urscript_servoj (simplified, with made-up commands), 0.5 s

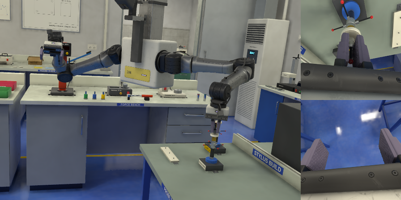R joints 46 49 -13 120 -96 82 -4, 505 -255 1204, 52 64 -57, 79 -61 4, 94. L joints 82 113 -96 109 89 -77 -158, 239 641 980, 0 0 -100, 43 -90 0, 11. Torso joints 359. Base. Camera 1478 1315 1384, -74 -64 -21, -66 75 8
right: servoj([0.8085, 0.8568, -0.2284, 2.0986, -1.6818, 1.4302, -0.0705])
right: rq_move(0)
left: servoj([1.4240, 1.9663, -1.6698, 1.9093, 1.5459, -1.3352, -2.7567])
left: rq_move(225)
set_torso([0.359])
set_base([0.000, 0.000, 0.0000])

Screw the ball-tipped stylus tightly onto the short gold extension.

left: servoj([1.4367, 1.9698, -1.6758, 1.9119, 1.5425, -1.3404, -2.2798])
left: rq_move(184)
set_base([0.000, 0.000, -0.0001])
